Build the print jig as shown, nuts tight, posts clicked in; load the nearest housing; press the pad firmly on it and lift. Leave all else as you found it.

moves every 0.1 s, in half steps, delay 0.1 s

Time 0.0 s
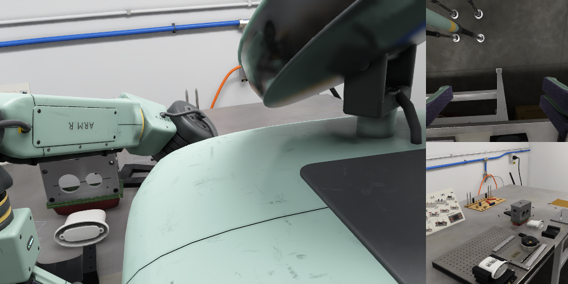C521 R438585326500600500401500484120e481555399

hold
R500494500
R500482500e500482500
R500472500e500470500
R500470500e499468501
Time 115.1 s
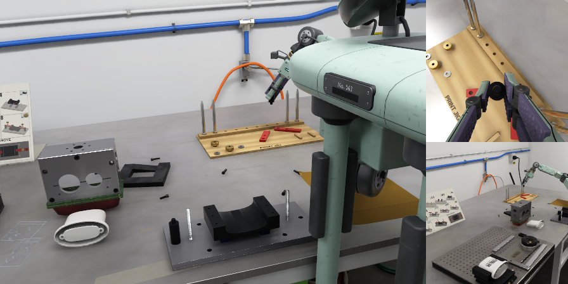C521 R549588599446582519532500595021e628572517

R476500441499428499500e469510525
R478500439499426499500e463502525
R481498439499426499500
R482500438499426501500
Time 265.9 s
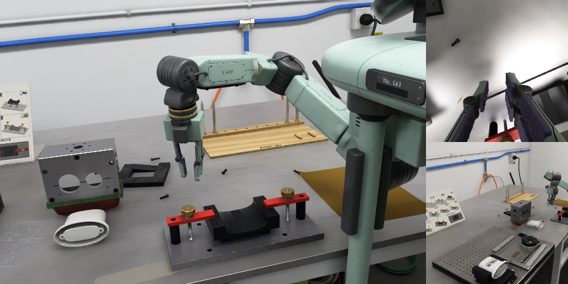C521 R479598465503599516598501481026e545553513

R503502639521496497500
R504502636521496497500e544504525
R505500638521494497500e541506525
R505500638520494495500
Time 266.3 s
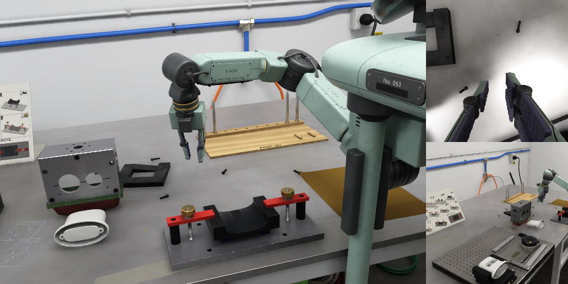C521 R480598494505595530599500484026e556553519

R503500639521494497500
R502502638521496500500
R502500635521494500500
R504500636520494498500
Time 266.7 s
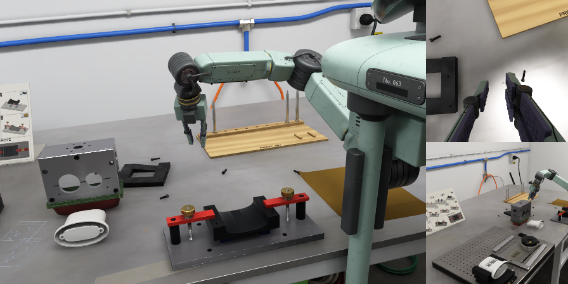C521 R481599522505590542599500488026e564554523

R504500636521494500500
R504500636521494500500e522518515
R505500638521494500500e516538524
R503500639521494500500e512538522
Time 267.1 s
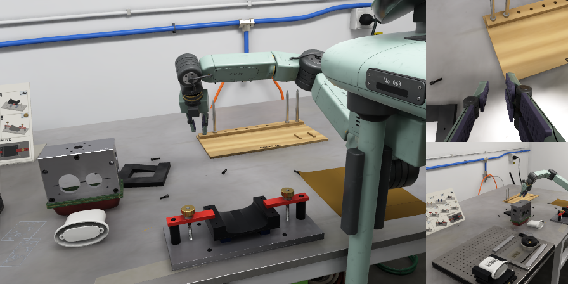C521 R482598550504584554600500492026e569556526

R502500635521494500500
R502500632521494500500
R501504625518496500500
R501510606516496499500
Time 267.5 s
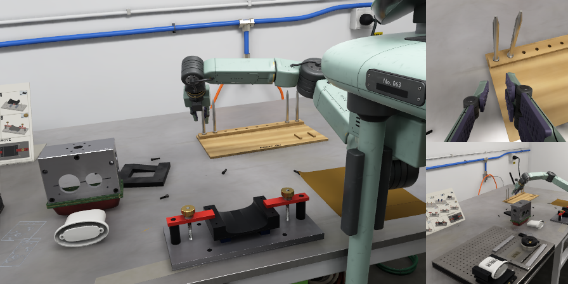C521 R483598579503576565600500495026e571562529

R501508564
R499502525
hold
hold
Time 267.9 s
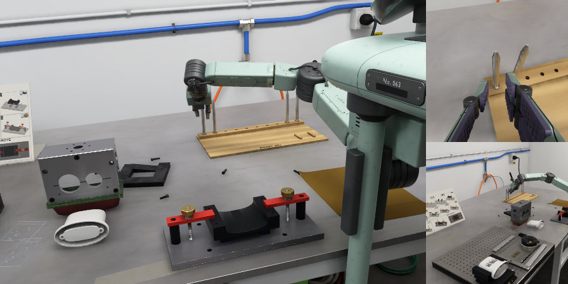C521 R484600594503571570600499497026e570564530

hold
hold
R499504520
R501510540
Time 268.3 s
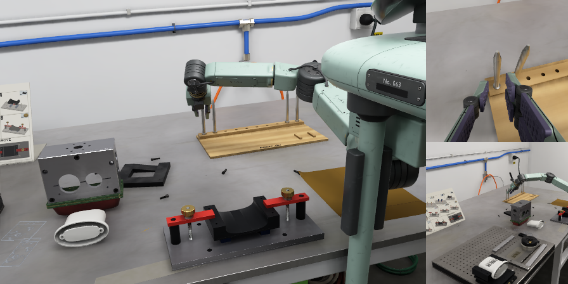C521 R484600594502571570600500497026e570564530

R501514550
R500512545
R501506531
R499502514
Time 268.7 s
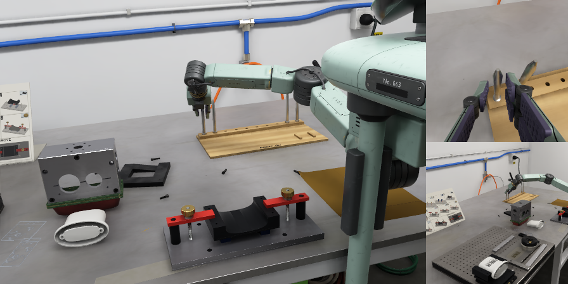C521 R484602602503571570600499497026e568567531

hold
hold
R500500500501500501474
hold
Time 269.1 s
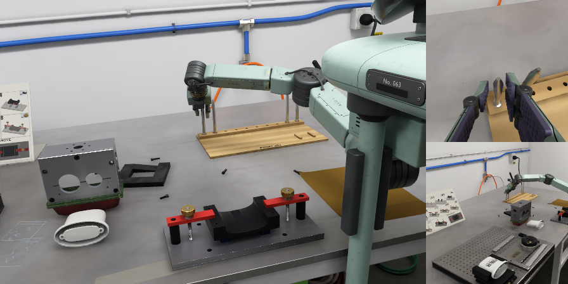C521 R484602604502571570600500497026e567568531

R500500500500500500500
hold
hold
hold
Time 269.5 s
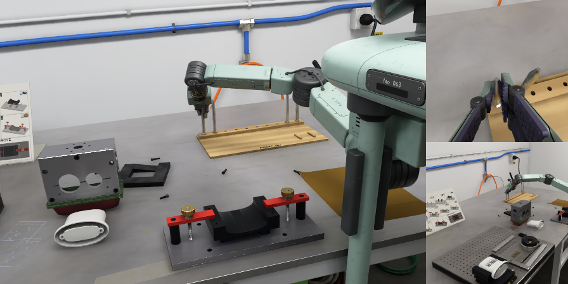C521 R484602604502571571600500497011e567568531

hold
hold
hold
hold
R500478500
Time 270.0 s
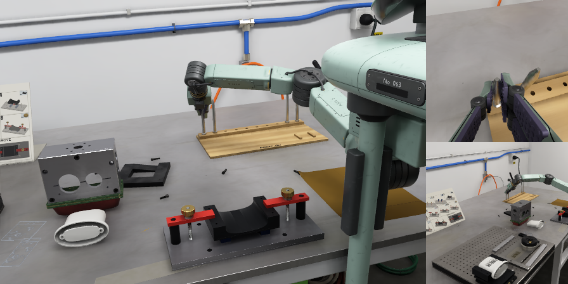C521 R484602604502571571600500497011e567568531

R500456494500498500500
R503442468500486500500e530480500
R508444434500474500500e565486509
R514456404500460500500e592504519
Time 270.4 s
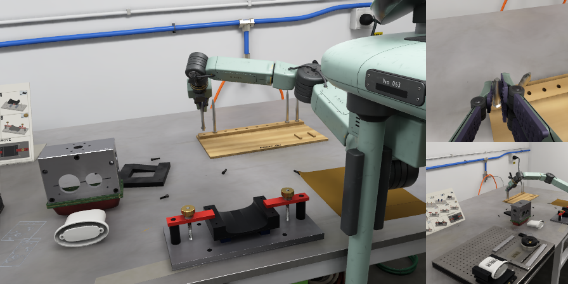C521 R484594600498571571600500504011e569565530

R517464381500450500500e602512519
R517468369500446500500
R518468366499446499500
R518470364497444500500
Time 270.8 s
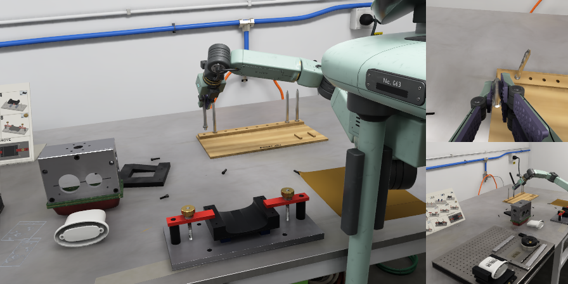C521 R487586575473570566593500538011e589566533

R518472366497444500500
R518472366499444499500
R518474366499446499500e544522501
R516482362499444499500
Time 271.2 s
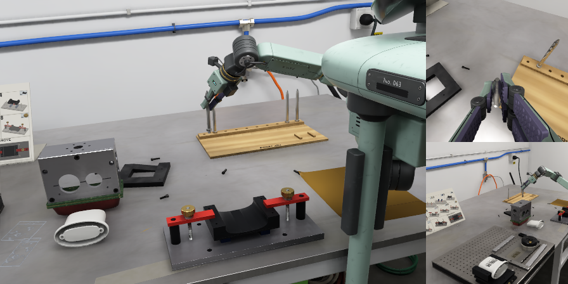C521 R491580547450570551571499570011e604566533

R518488364499444499500
R518494364499444499500
R515498361497442500500e514522504
R511500362497442500500e498522507
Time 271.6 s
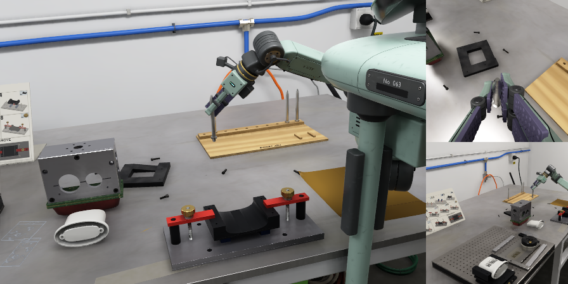C521 R495578519435571528539499592011e610572533

R505500359500442500500e478524512
R495502357500442500500e454522514
R488502358499442499500e435516515
R481500359497442500500e420512512
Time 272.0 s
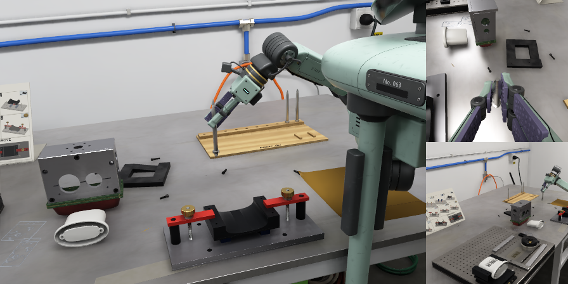C521 R495578490429571500499499600011e606576535

R478500361497444500500e409508509
R477500360497444500500e398504503
R477500360500444500500e388502495
R477504363500444500500
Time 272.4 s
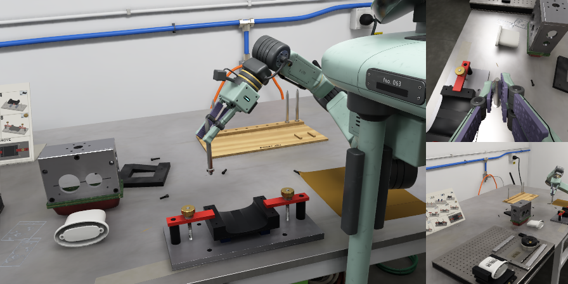C521 R490578461435571472460500592011e588576537

R479508368499446501500
R482514387499462501500
R486522406499478501500
R487526426
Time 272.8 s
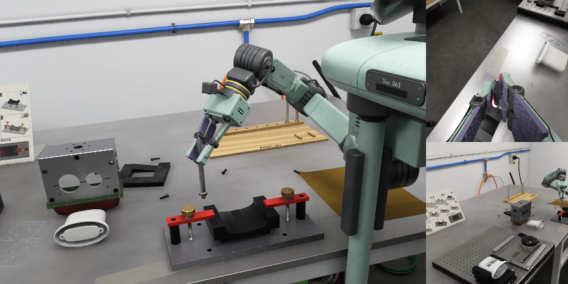C521 R486580436447571453433499574011e565576533

R488530436
R489534440e452496479
R489536440e445506477
R489536440
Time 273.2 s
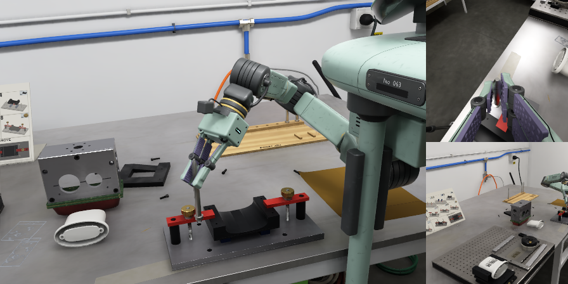C521 R484587422448571452432499573011e555573528

R490534444
R495520464
hold
hold
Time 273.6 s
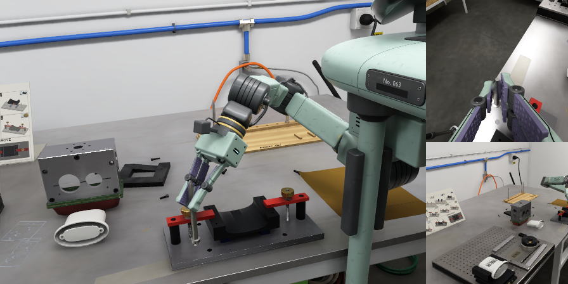C521 R482592412448571452432499573011e547571523

R500500503
hold
hold
R514506519
R526514535
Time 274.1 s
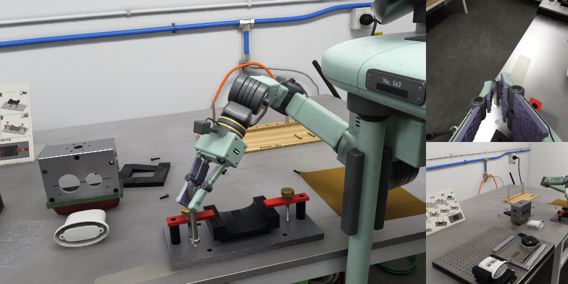C521 R482592413448571452432500573011e547572523

R528522537
R520526525
R511518512
hold
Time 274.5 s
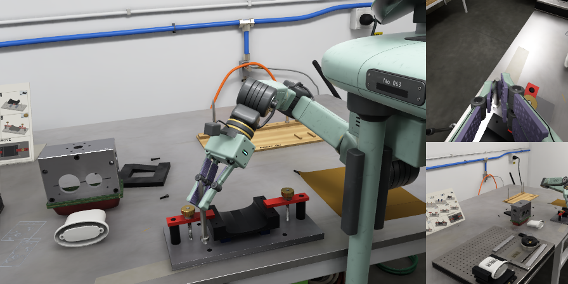C521 R487596419448570452432500573011e554577529

hold
hold
R501502501
R504504502
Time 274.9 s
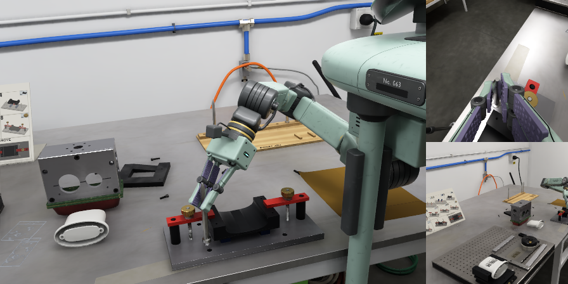C521 R487597420448571452432500573011e555577529

R503510500
R500514500
R500516500
R500514500
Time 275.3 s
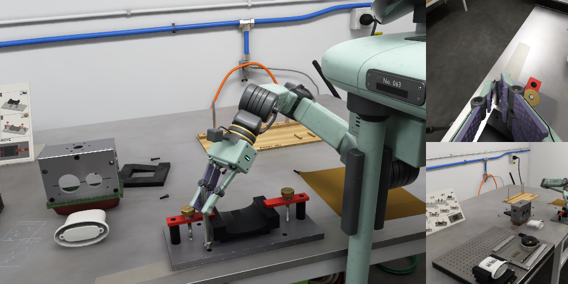C521 R488600420448571452432500573011e555578530

hold
R500506500
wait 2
R500496500
R500490500
R499490499
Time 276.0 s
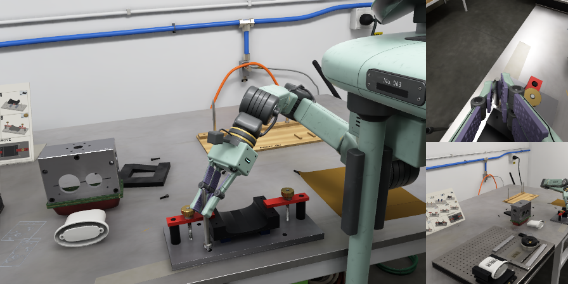C521 R488600420448570452432499573011e555578530

R499498499
R499508499
R499512499
hold
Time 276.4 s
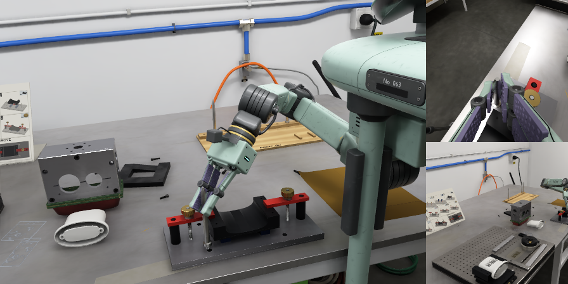C521 R488600420448571452432500573011e555578530

hold
R500496500
R500490500
R503490500
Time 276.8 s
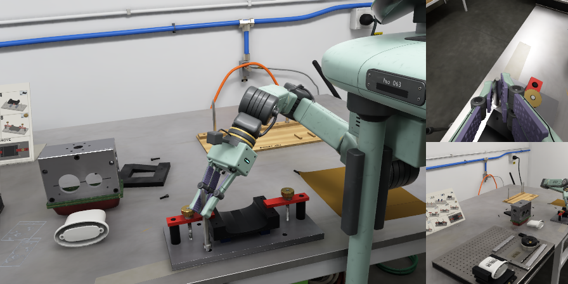C521 R488600419448570452432500573011e555578530

R504498499
R503508500
R500512500
R500508500
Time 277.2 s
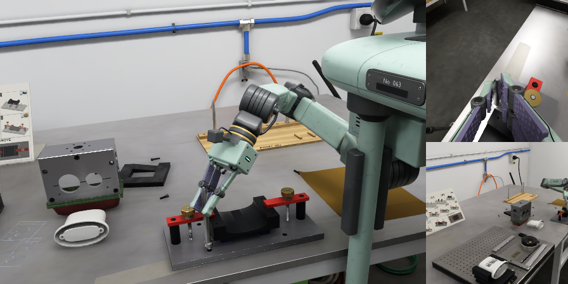C521 R488600419448571452432500573011e555578529

hold
hold
R497506500
R497512500
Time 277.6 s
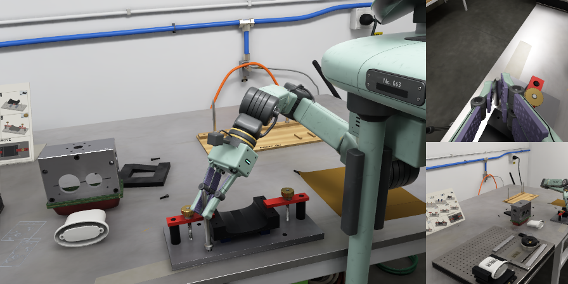C521 R488601419448571452432500573011e555578530

R497514500
R497514500
R499518501
R499520501
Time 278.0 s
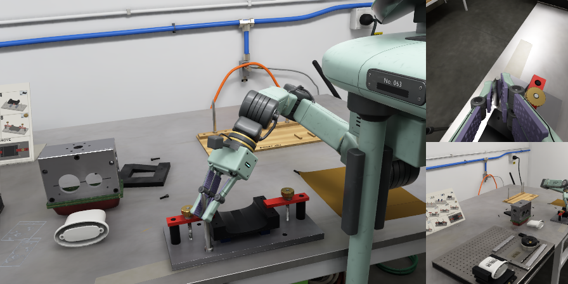C521 R488603419448570451432500573011e555579530

R496508501e494510500
R496494501e490500495
R496490501e493494495
R496490501500500500500e497494497
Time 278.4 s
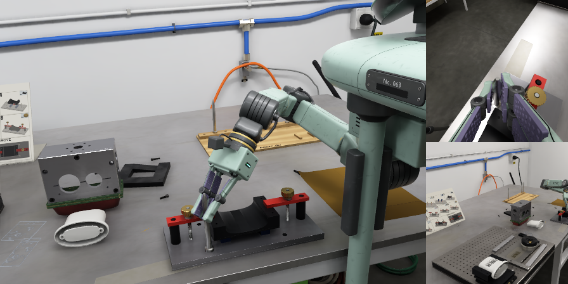C521 R488603419449571452431500573011e555580530

hold
R496490501
R496490501499500501515
R496494501
R497502503
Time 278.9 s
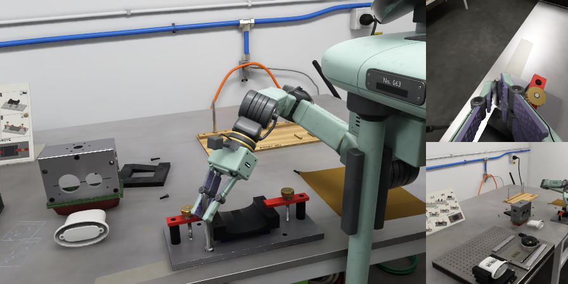C521 R488602419449571451431500573013e554580530

R500506500
hold
hold
hold
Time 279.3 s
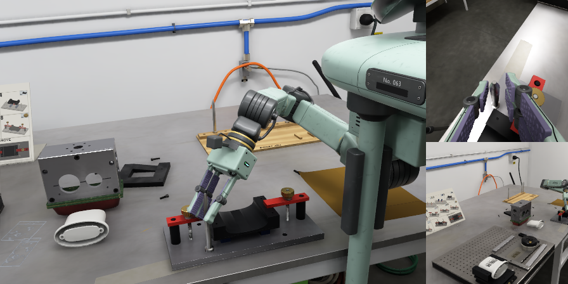C521 R488603419449571451431500573026e554580530

R516478515
R532458536500502500500
R533458567500508500500
R523474595500516500500
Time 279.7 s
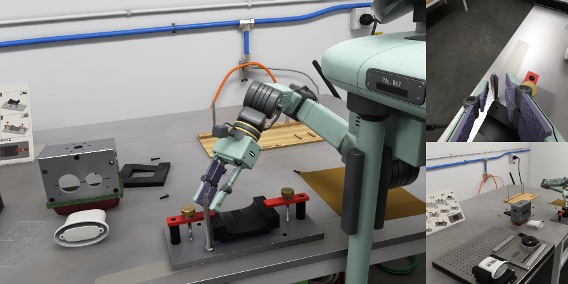C521 R492597424448571452432500574026e559580532

R513488617500522500500
R510498631500528500500e609544526
R508504638501530499500e605548519
R507504628501528499500
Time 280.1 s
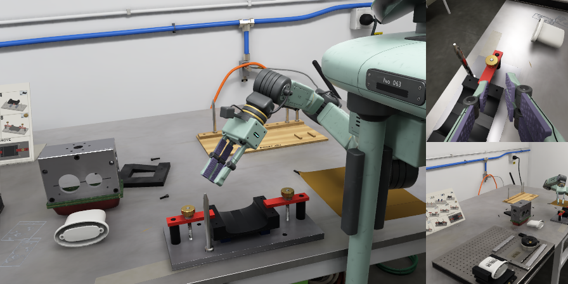C521 R495595449440570461445500584026e579586538

R504502582501518499500
R501502531
hold
hold
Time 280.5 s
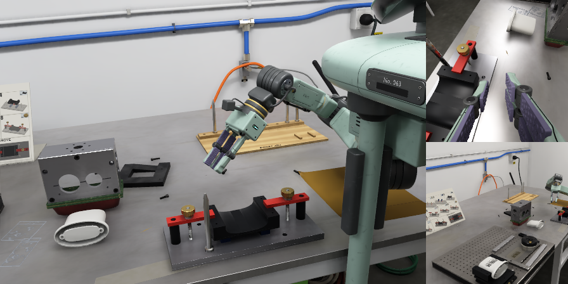C521 R495596463437571468454500589026e592592539

hold
Re524468497
Re549434491
Re560414484
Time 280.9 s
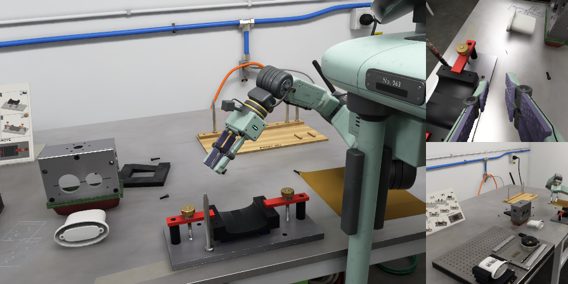C521 R495596463437571468455500589026e594590539

Re554420479
Re552422475
Re547422469
Re543424464
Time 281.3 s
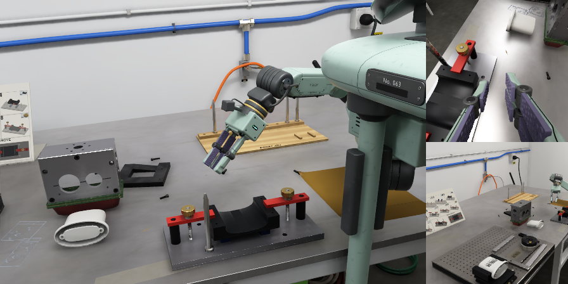C521 R495596463437571468455500589026e605572534

Re538428461
Re529442466
hold
hold
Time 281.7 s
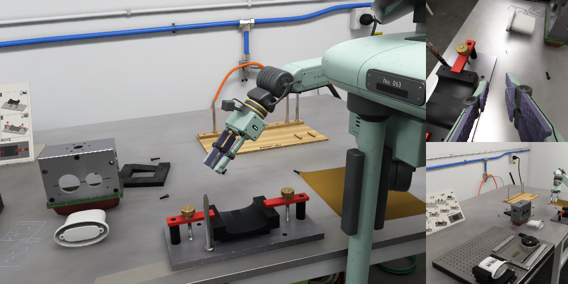C521 R495596463437571468455500589026e612557527

hold
R504500555500512500500e522538513
R505502611500524500500e549554510
R506504636499530501500e561546499
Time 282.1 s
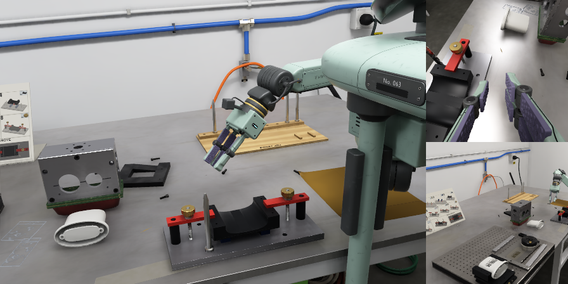C521 R496596470435571472460500592026e614559527

R506504636500530500500e556528490
R505502635501530499500e547514487
R508502638501530499500
R508504638500530500500
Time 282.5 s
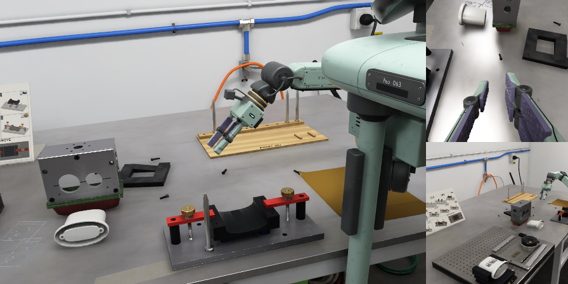C521 R497596498431571485480500598026e626567526

R508504635500530500500
R508502638503530500500
R508502635503530500500
R508502635501530499500
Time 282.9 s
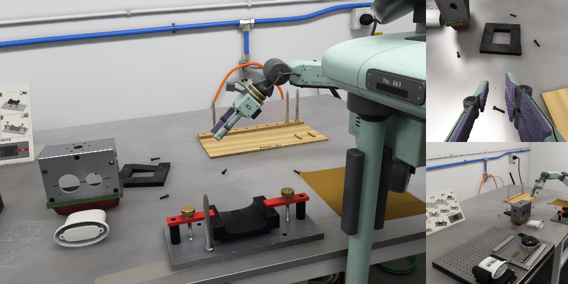C521 R499597527429571500500500600026e631569524

R508502635500530500500
R506502636500532500500
R508502638503532500500
R506502636503530500500
